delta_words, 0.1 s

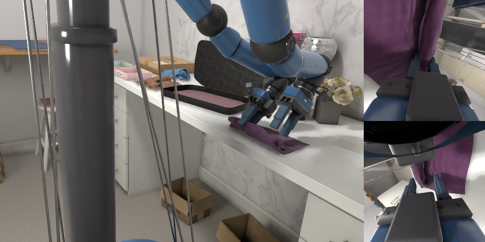R 318 325 927, -48 83 -29, 71 55 44, 48. L 227 349 1009, -60 71 -37, -60 -71 -37, 25. Base. Camera 1126, 2 32 95, 100 -6 0

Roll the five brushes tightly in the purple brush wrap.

R left 1 up 2 tipaway 3 tipright 6 L right 0 close 2 B500500500
